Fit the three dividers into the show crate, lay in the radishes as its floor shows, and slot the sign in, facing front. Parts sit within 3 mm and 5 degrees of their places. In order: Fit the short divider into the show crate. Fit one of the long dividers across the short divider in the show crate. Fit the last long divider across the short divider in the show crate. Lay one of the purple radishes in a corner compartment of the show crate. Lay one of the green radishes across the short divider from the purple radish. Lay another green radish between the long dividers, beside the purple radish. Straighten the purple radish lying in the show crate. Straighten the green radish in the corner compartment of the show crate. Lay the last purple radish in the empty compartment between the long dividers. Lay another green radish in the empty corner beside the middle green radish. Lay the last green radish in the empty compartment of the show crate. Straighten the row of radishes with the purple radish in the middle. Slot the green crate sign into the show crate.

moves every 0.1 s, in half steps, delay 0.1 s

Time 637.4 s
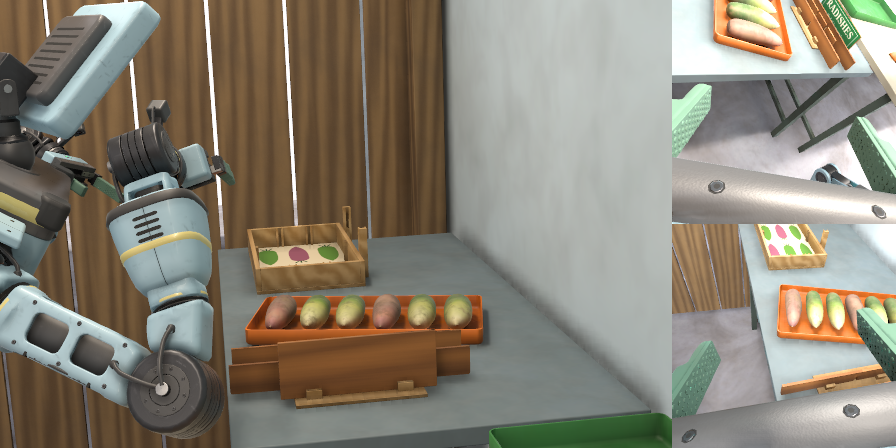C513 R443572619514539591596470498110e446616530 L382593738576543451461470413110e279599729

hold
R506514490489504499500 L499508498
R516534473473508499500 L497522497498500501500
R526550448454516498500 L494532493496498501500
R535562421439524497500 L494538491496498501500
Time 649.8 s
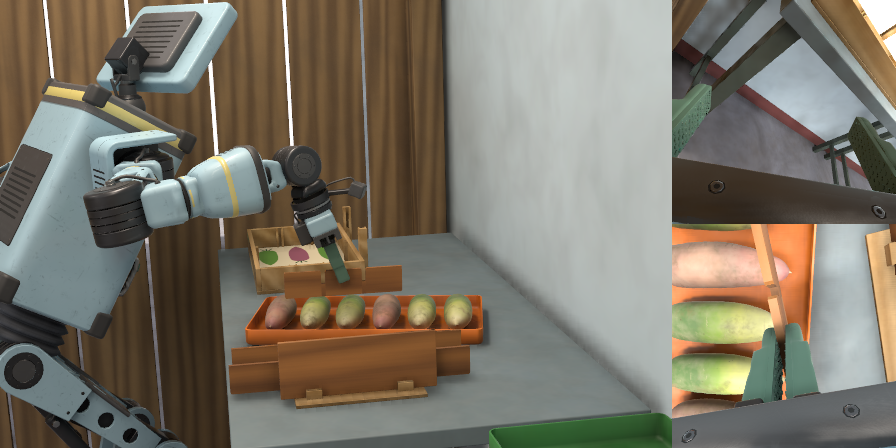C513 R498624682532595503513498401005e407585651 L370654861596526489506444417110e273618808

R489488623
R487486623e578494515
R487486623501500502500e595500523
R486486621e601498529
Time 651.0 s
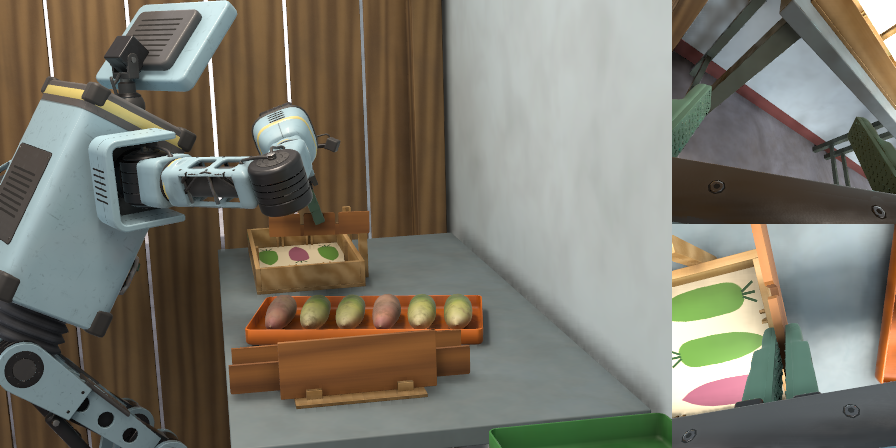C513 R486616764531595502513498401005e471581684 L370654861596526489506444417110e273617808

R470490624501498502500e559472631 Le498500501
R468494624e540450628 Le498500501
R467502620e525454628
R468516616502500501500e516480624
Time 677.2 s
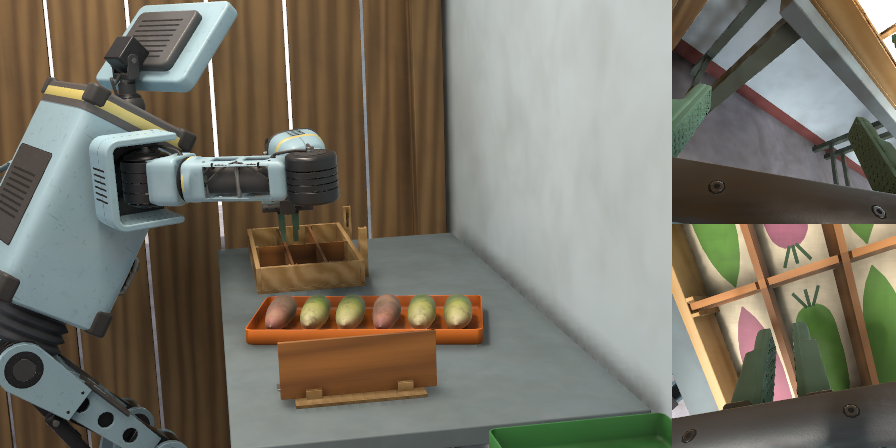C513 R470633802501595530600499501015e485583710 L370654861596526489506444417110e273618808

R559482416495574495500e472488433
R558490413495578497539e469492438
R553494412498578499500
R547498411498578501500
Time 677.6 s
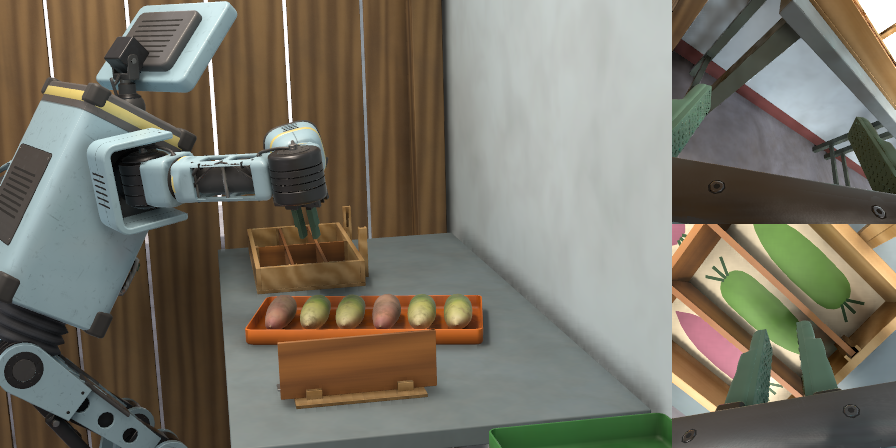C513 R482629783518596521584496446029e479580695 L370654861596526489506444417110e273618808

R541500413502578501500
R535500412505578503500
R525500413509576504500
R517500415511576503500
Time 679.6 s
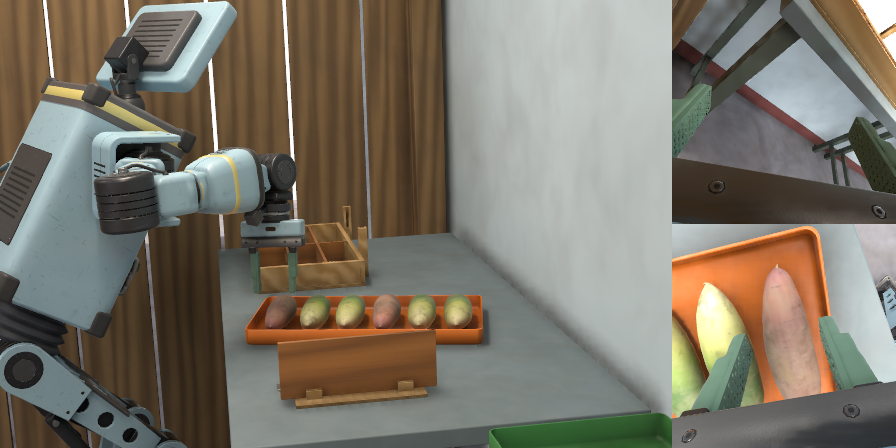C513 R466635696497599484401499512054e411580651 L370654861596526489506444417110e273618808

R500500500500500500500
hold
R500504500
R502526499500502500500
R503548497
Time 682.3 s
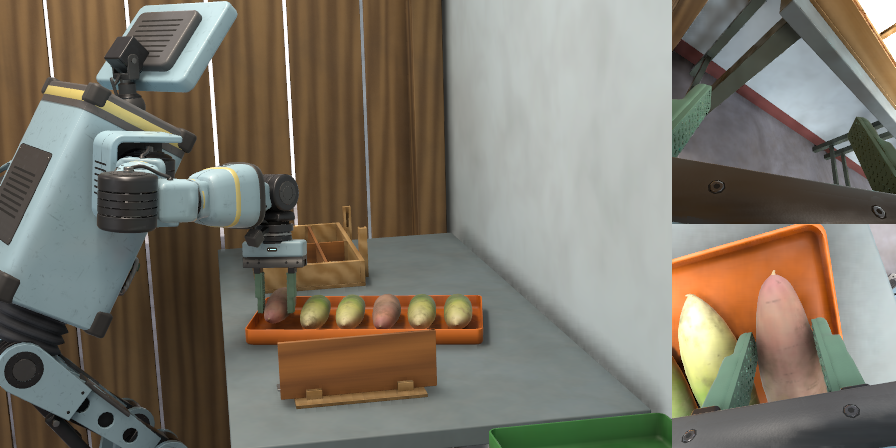C513 R466643695497599484401499514044e411580651 L370654861596526489506444417110e273618808

hold
R500500500
R501496502
R504478507500494500500
R510462516502484499500
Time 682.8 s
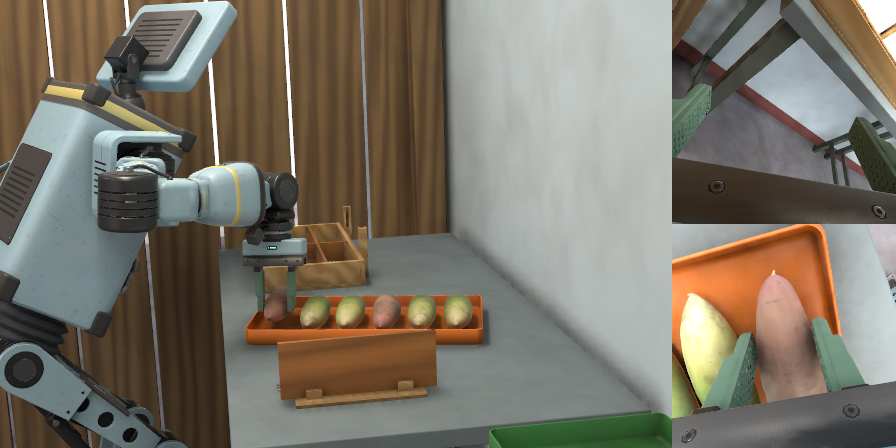C513 R466643695497599483401499514044e412580651 L370654861596526489506444417110e273618808

R527458540501462498500
R543462563500440494500e571512512
R553472577499428490500
R555480583499424488500
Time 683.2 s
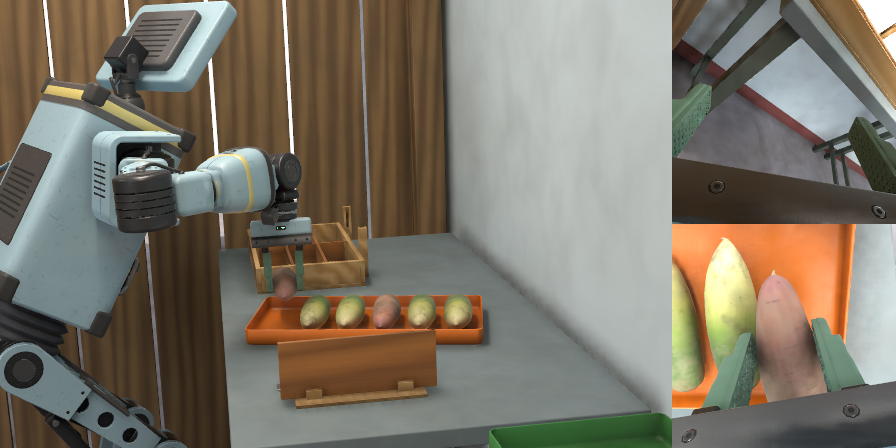C513 R472634704503599484401501486044e421581653 L370654861596526489506444417110e273618808

R547486585499422488500
R543490586499422490500
R537492585497422490500
R532494585496422491500
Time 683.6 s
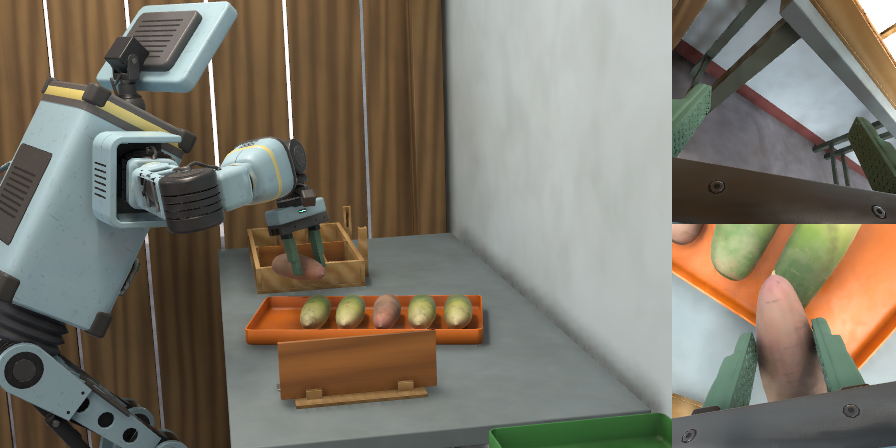C513 R483631722519598490426508433044e438582658 L370654861596526489506444417110e273618808

R522492585494422493500
R514492583492422494500
R505494581491424496500
R497494582491424498500
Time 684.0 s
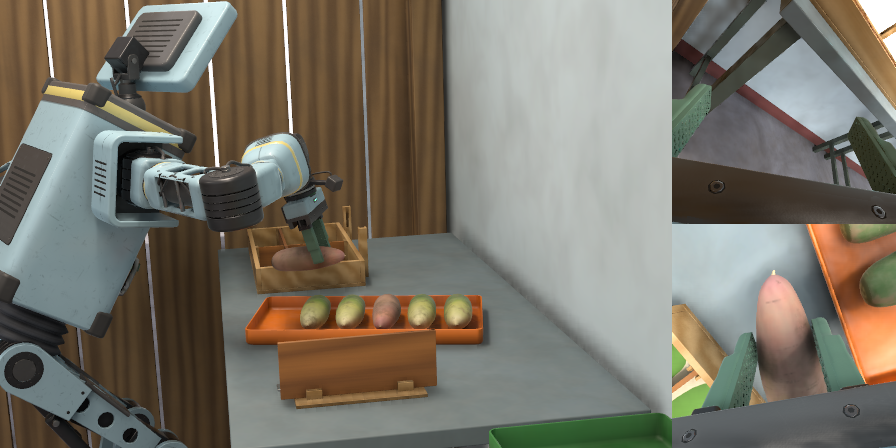C513 R489630741528596500478506403044e453584667 L370654861596526489506444417110e273618808

R486494582492422500500e556500549
R478494580490422503500
R469492578493424504500
R461494579493422506500
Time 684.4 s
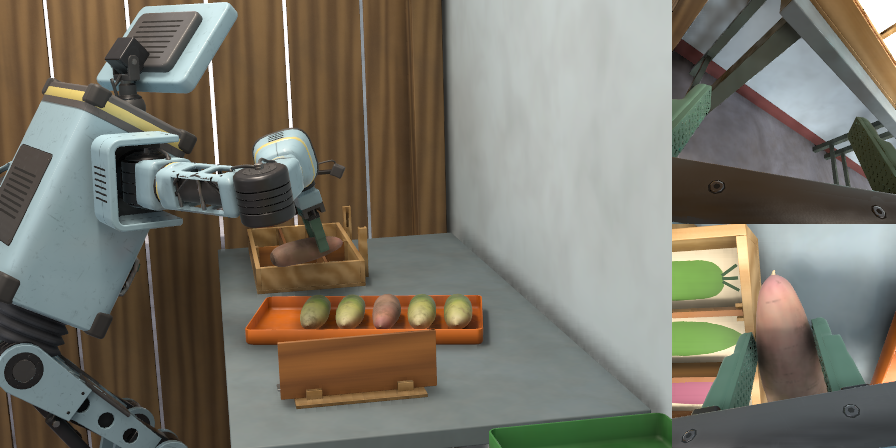C513 R486629760525596509537499407044e466584678 L370654861596526489506444417110e273618807

R452494579494420510500
R446494578497422511500
R441496575497422513500e541498570
R436500573498422515500
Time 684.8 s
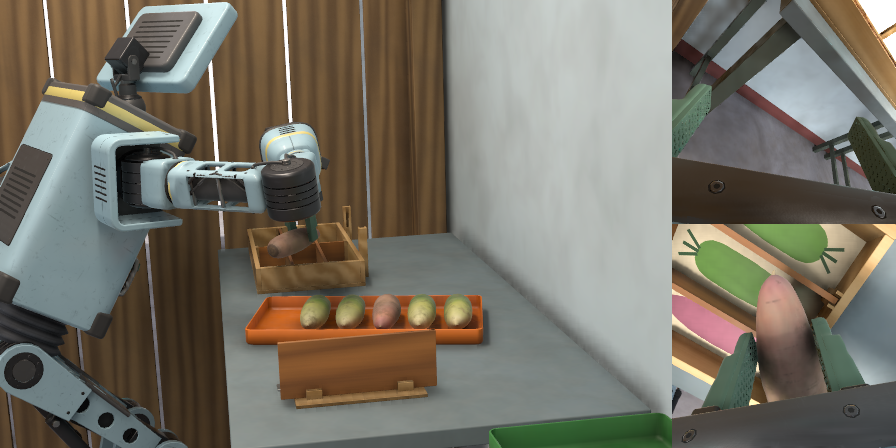C513 R476628777510598516583501444044e477585692 L370654861596526489506444417110e273618807

R435506569499426513500
R440512561498432509500
R456520545499450504500
R473528530501468504500
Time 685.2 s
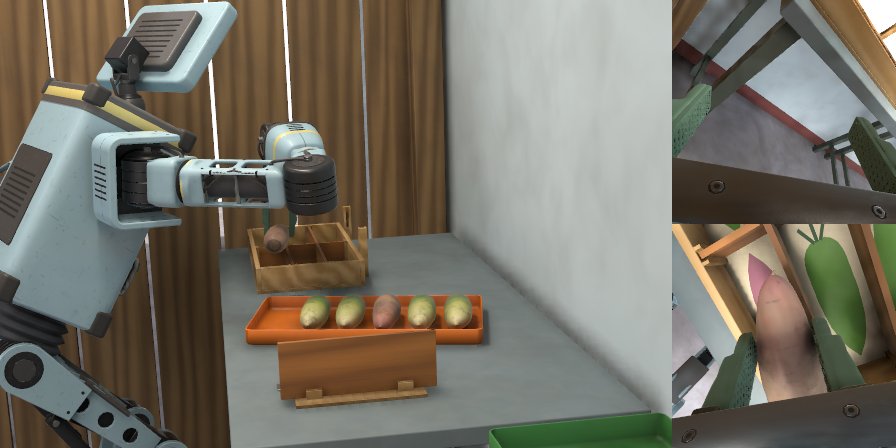C513 R462629793492598515600509497044e485587710 L370654861596526489506444417110e273618808

R487534514501484502500
R497536503
R499524498
hold
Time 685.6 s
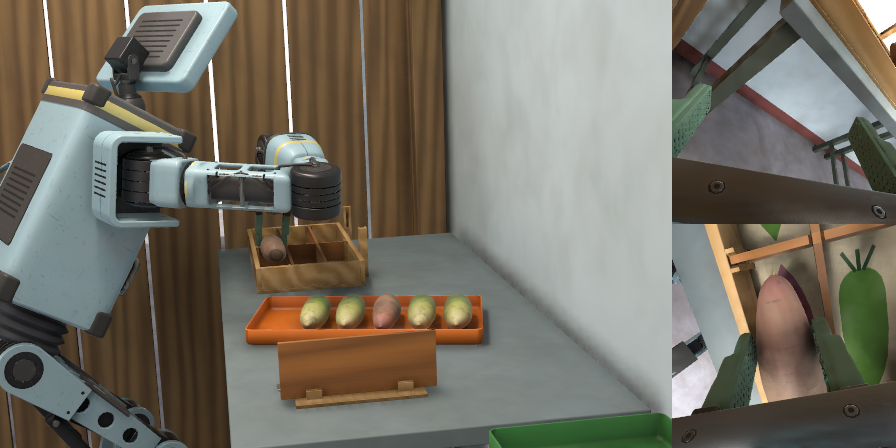C513 R458636797488598514599510513044e486591715 L370654861596526489506444417110e273618807

hold
hold
R501502502e501494504
R501506502e501496502
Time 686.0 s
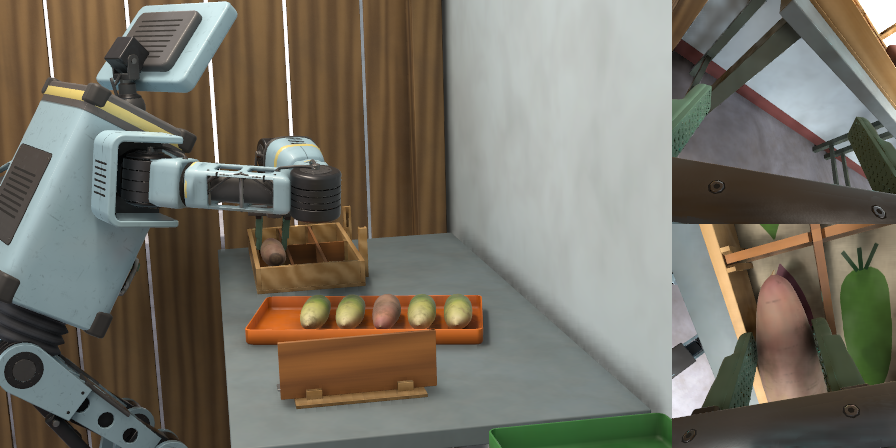C513 R458638797488598514599510513044e486592715 L370654861596526489506444417110e273618808

R500506500
R500506500
R502504499
R504502501
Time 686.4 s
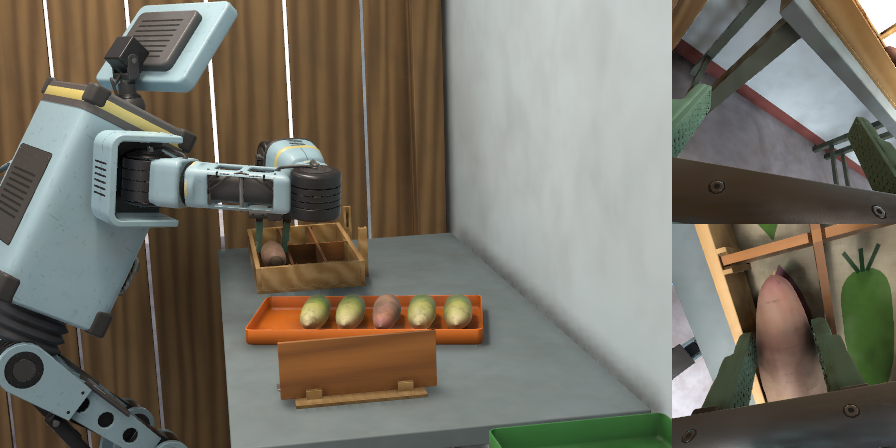C513 R458639797488598514599510513044e486592715 L370654861596526489506444417110e273618808

R502504501500500494500
R500508500501500487500
R500516500501500487500
R500524500501500489500
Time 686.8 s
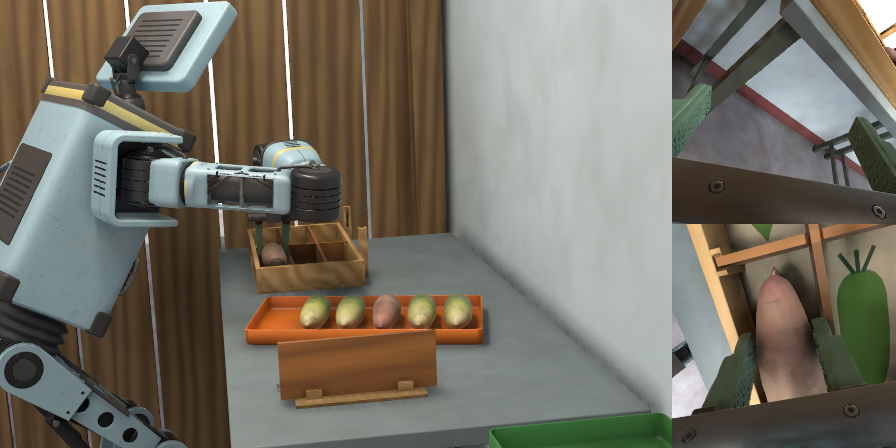C513 R459641797494599515599504513044e486592715 L370654861596526489506444417110e273618808

R500526500500500494500
R498520499
R498510499
hold
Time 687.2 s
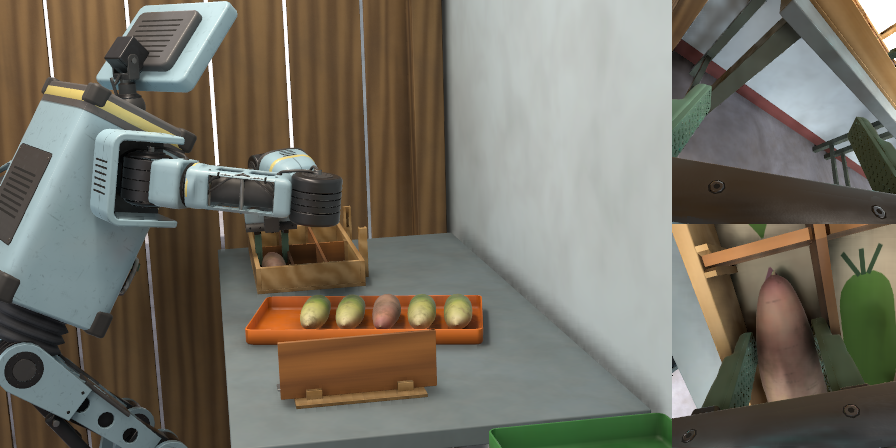C513 R458646797498599515599500513044e486595715 L370654861596526489506444417110e273618808

R500500500
hold
R500500500500500500510
hold
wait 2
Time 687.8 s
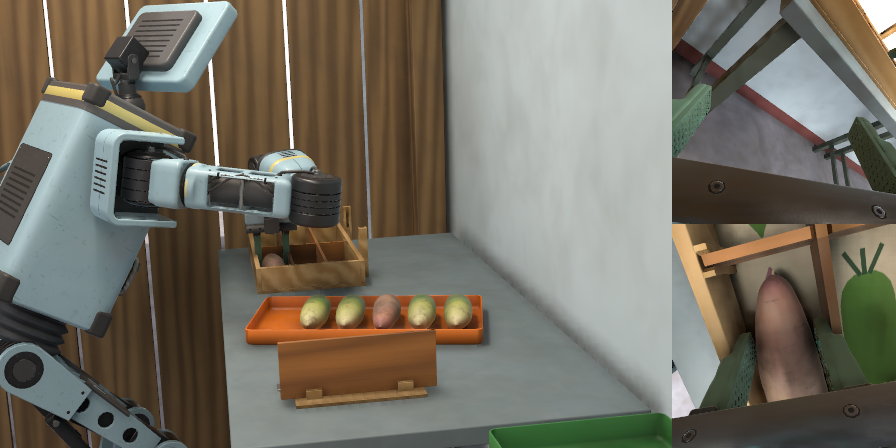C513 R458646797498599515599500513047e486595715 L370654861596526489506444417110e273618808

hold
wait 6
R497498511
R495496522
R498486523
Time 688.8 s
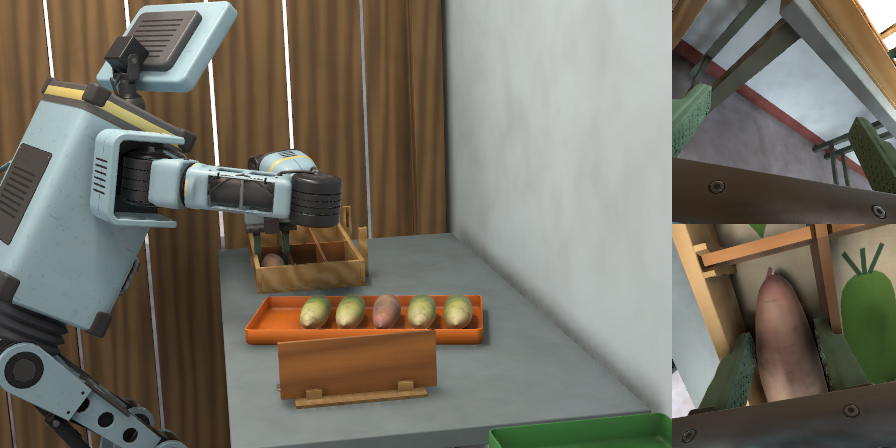C513 R458646798498599515599500513047e486595716 L370654861596526489506444417110e273618808

R500472516500500500496
R500454508
R502444499e503464503
R514444482498500499500
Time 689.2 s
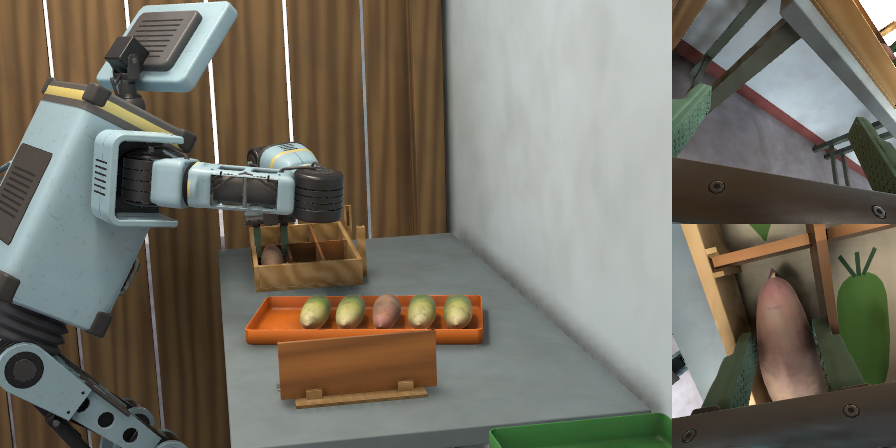C513 R458641801498599515599500512044e487593721 L370654861596526489506444417110e273618808

R531452461497502497500
R553462432496506493500
R569476409495508489512
R577486399495508483500
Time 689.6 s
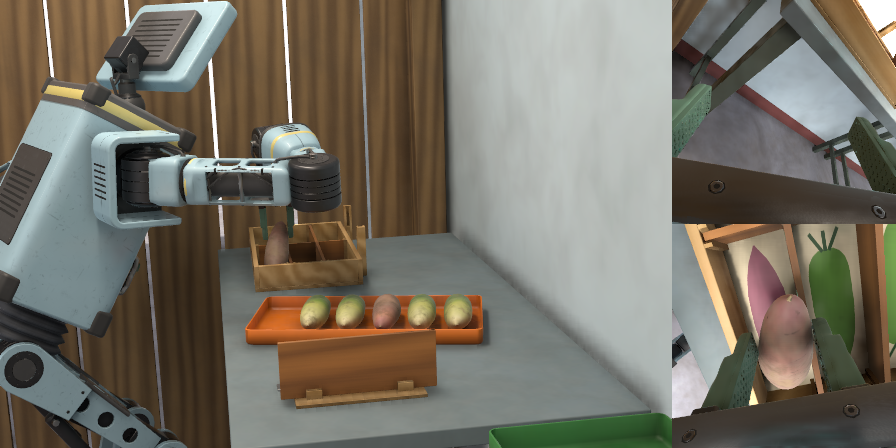C513 R464630793501599513599498510045e485586711 L370654861596526489506444417110e273618808

R576494395494508479500
R570502389492510477500
R569514383490512476500
R554508382489510482500
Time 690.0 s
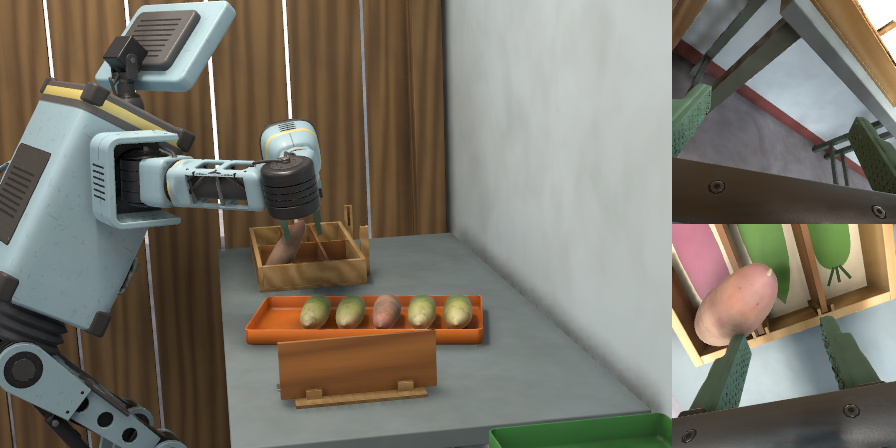C513 R480627770515598510599485503056e474585688 L369654861596526489506444417110e273618808

R538502378487508491500
R525502376485510500500
R515502374486510508500
R502504375486510516500e421494444
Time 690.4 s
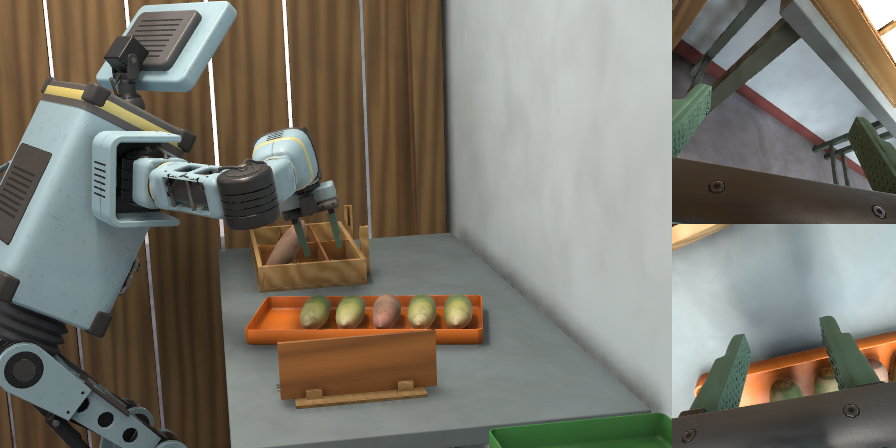C513 R489628743522598499598478498056e456584669 L370654861596526489506444417110e273618808

R492504374487510522500e424500454
R484506374488510524500e423500460
R478508378489510521500e428496469
R476514386489508515500e429494475
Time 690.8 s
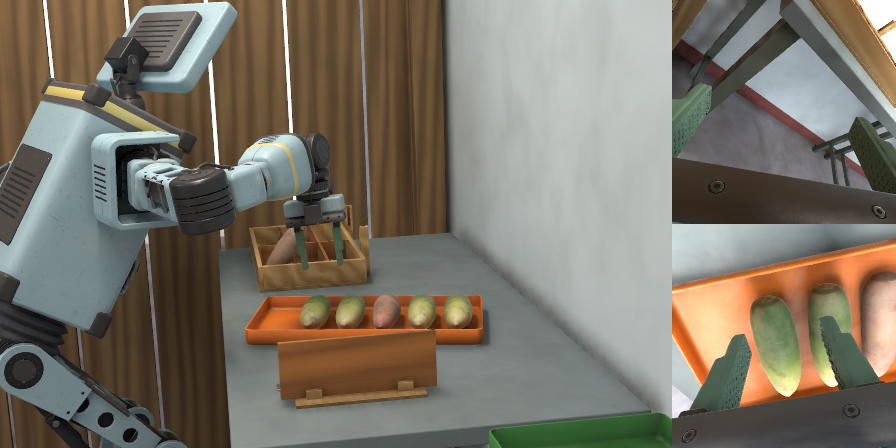C513 R488629715507599489599492492056e439583658 L370654861596526489506444417110e273618808

R479518402490506511500e437494479
R484524430493504506500e456496489
R491524459494504502500
R497516482
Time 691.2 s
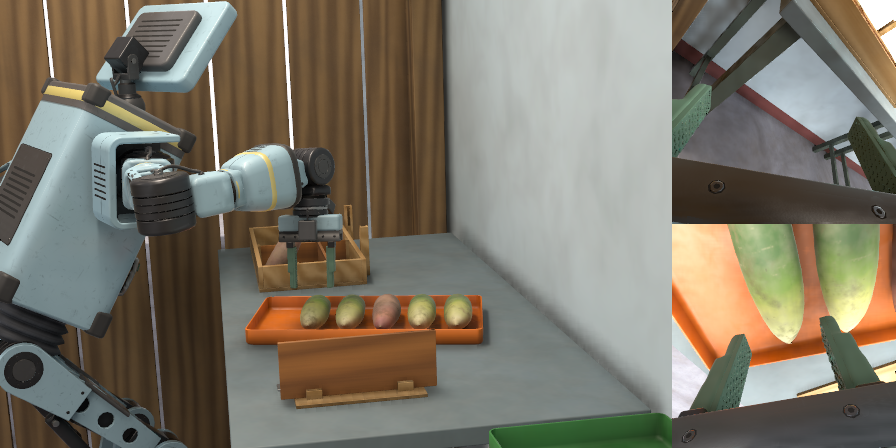C513 R483633693497598483599501488056e424582653 L370654861596526489506444417110e273618808

hold
hold
hold
R499526502500498500500
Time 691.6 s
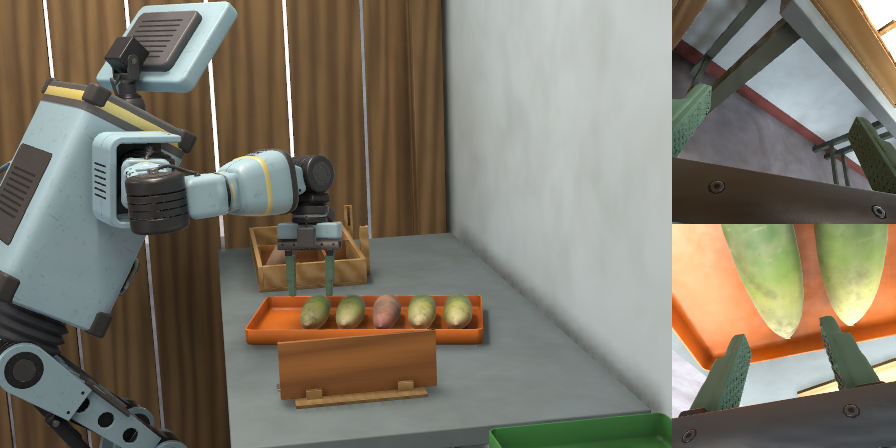C513 R482635691497598481599501487056e423581653 L370654861596526489506444417110e273618808

R499550502
R500554500
R500544500
R500526500
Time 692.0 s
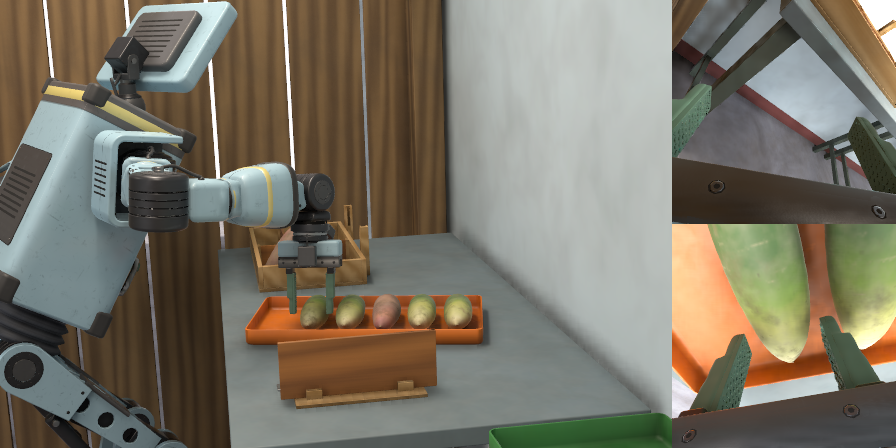C513 R482645691497598481599501487056e424581653 L370654861596526489506444417110e273618808

R500510500
hold
hold
R500500500500500500460
R500500500500500500460
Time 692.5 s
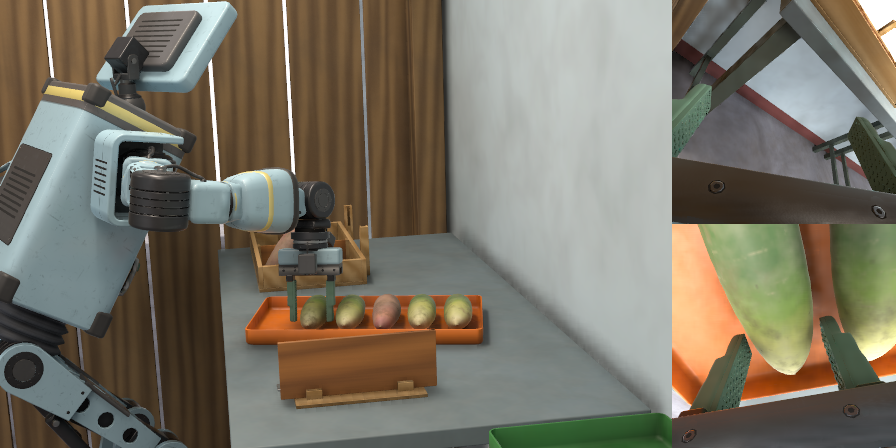C513 R482647691497598481599501487056e424581653 L370654861596526489506444417110e273618808

R500500500500500500460
R500500500500500500490
R500500500500500500490
R500500500500500500490
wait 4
R500492500
R500486500e495508497
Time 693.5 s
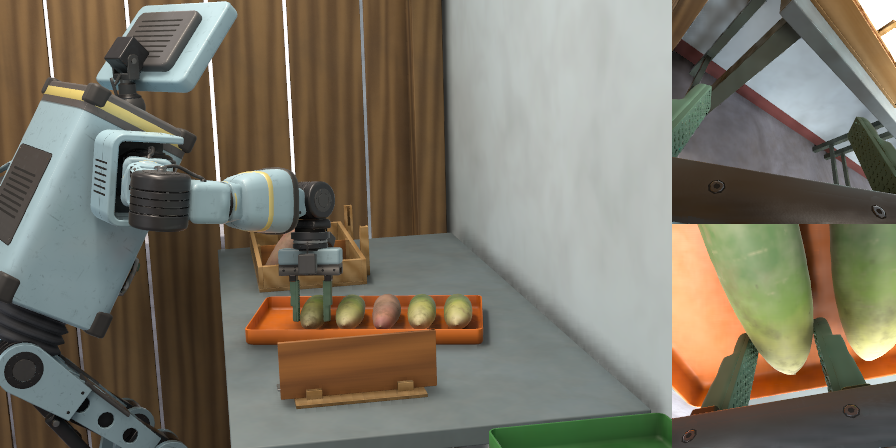C513 R482647691497598481599501487045e424581653 L370654861596526489506444417110e273618808

R500480500
R500478500
R500484500
R501494502
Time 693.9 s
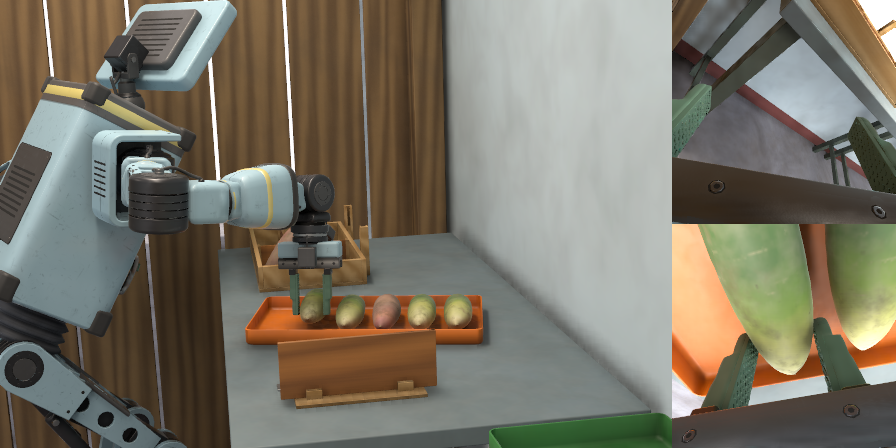C513 R482643691497598481599501487045e423581653 L370654861596526489506444417110e273617808

R501498502502500499500
hold
R499496502
R499476513
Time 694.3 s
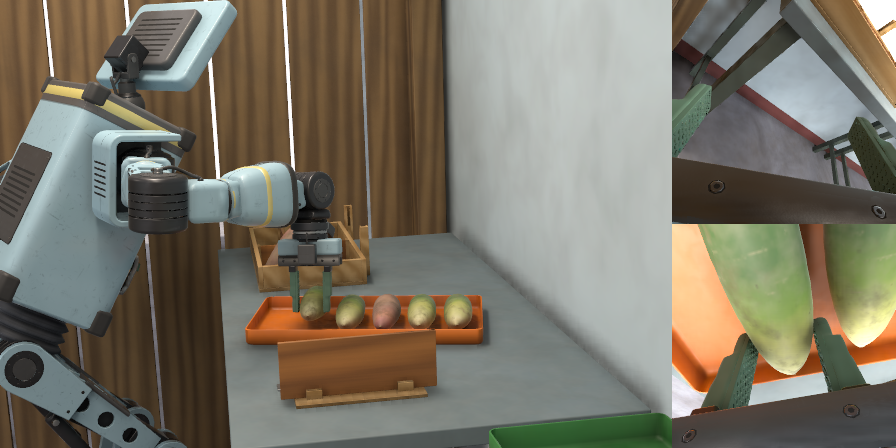C513 R482643691497598481599501487045e423581653 L370654861596526489506444417110e273617808

R502456531500498500500
R504454569501496498500
R504462609503494495500
R502472628504492491500e592510536
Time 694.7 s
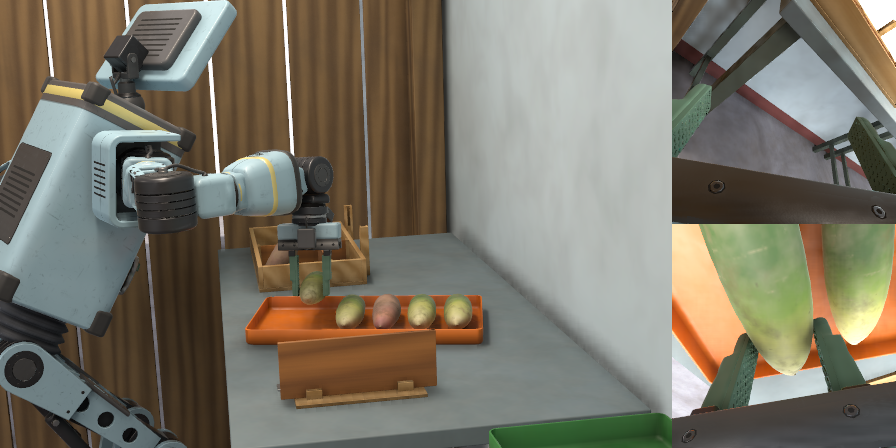C513 R483635699498598482599500489045e428581654 L370654861596526489506444417110e273617808

R501482632507492488500e597514545
R500488632511492487500
R498490635513492486500
R492492636513492488500
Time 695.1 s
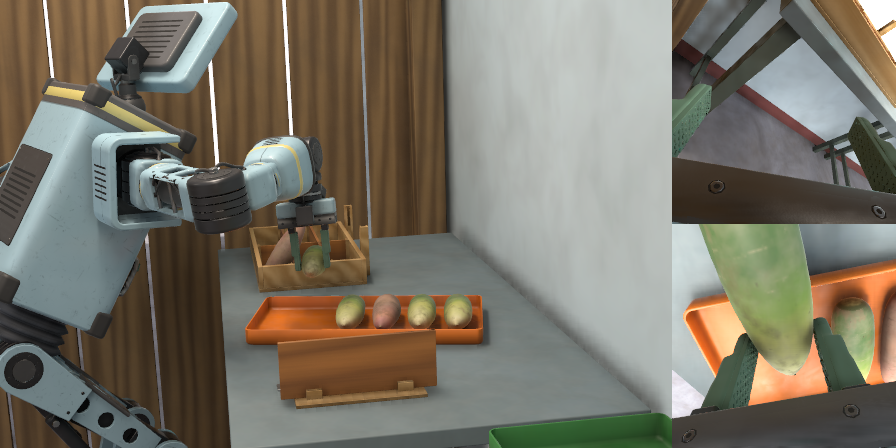C513 R483631728507599486600492495045e450584664 L370654861596526489506444417110e273618808

R485494634513490493500e593500585
R479494632512492499500e588498601
R475492633509492504500e584498616
R469492628503492510500e577500629
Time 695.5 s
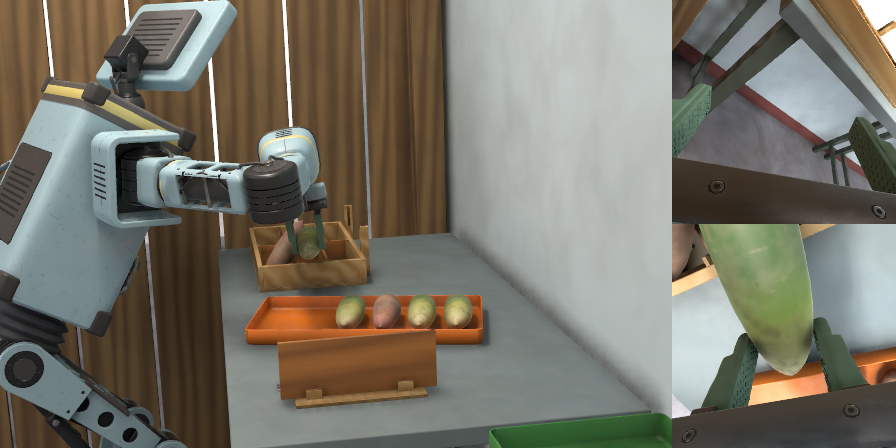C513 R480630758514599496599486500045e471584683 L370654861596526489506444417110e273618808

R463492628497494513500e566496642
R458494625492494517500e552496650
R453492622490492517500e533480650
R448494619488492516500e517470651
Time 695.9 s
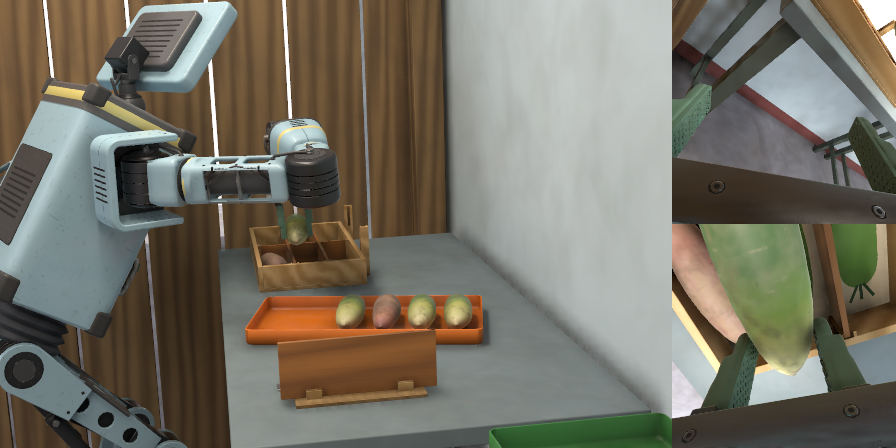C513 R473628787505600493600496505045e486584715 L370654861596526489506444417110e273618807

R446496618485494514500e500464651
R445500616488494511500e486472644
R448506611491494506500e476488630
R458520585495494505500e476502597
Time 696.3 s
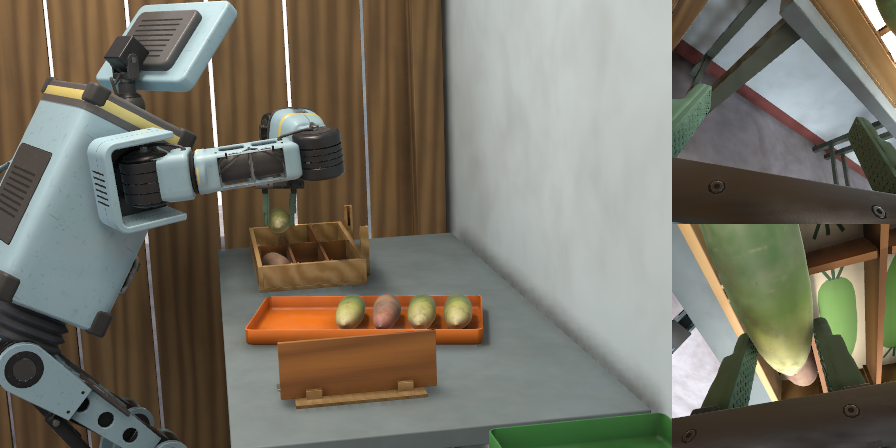C513 R461628813494598483599507510045e487577748 L370654861596526489506444417110e273618808

R472528559e481514563
R487538530e491520529
R498540507e498522509
R502524499
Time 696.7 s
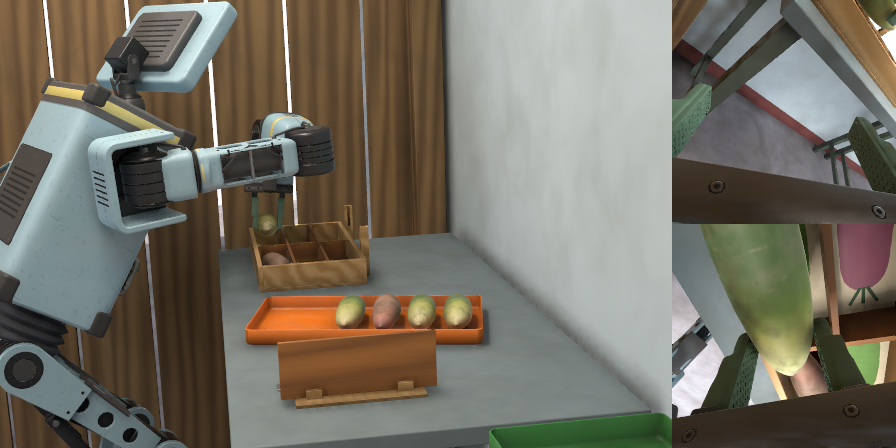C513 R454634827493598480599510512045e483579764 L370654861596526489506444417110e273618807

hold
hold
hold
R501498512
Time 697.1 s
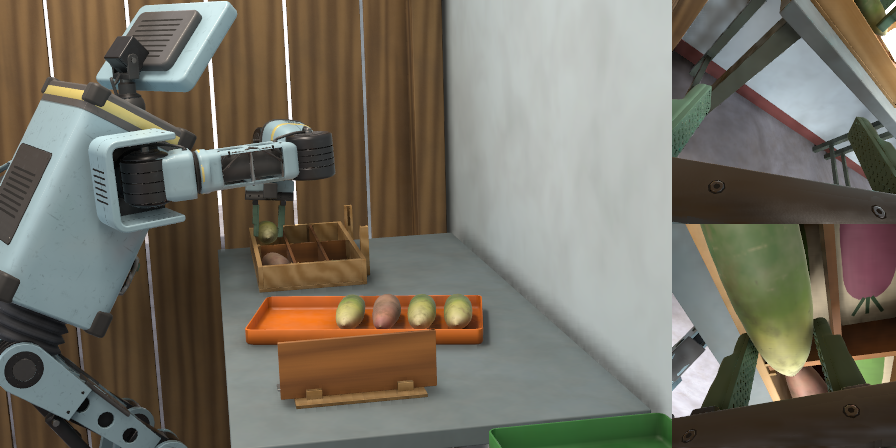C513 R454637827493598480599510512045e483581764 L370654861596526489506444417110e273618808

R504498524
R503502518
R502506506
R500508500
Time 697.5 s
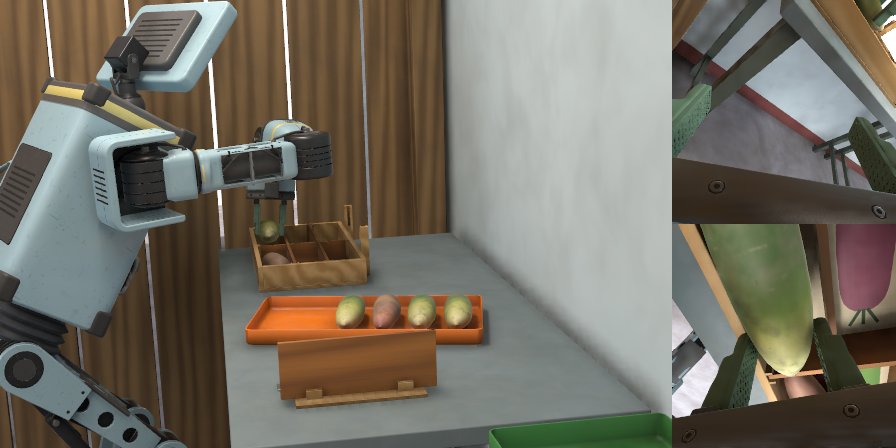C513 R455638830493598480599510512045e482581767 L370654861596526489506444417110e273618808

R500506500
R502504499
R504502501
R504504501502500493500
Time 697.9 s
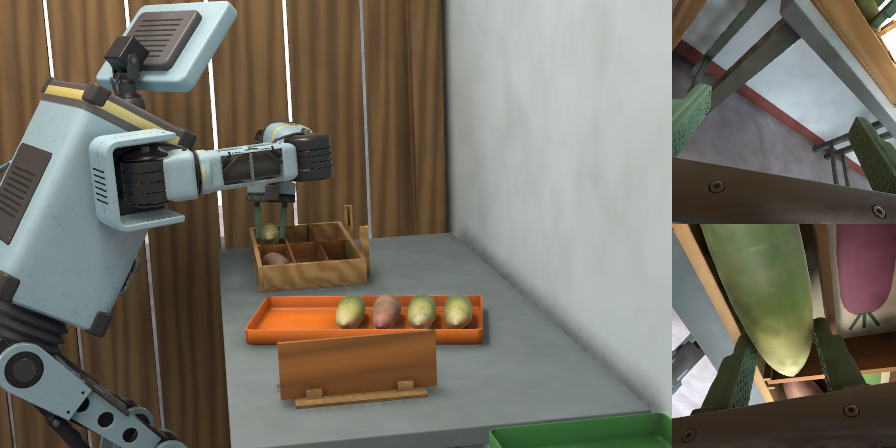C513 R455639830493598480599510512045e482582766 L370654861596526489506444417110e273618808

R502508499503500489500
R500516500503500487500
R501524502501500489500
R500524500
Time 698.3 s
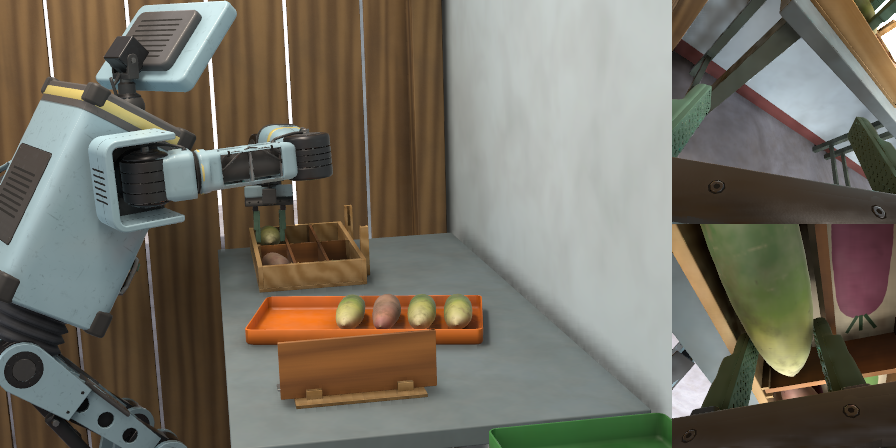C513 R455642830501598482599501513045e482582767 L370654861596526489506444417110e273618808

R500520500
R500510500
hold
hold
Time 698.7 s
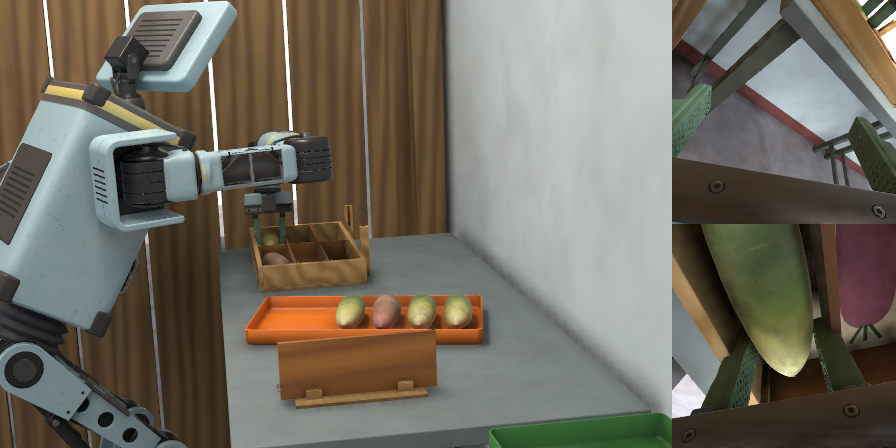C513 R455646830502598482599500513045e482584768 L370654861596526489506444417110e273618808

R498500501500500500510
hold
R500500500500500500497
hold
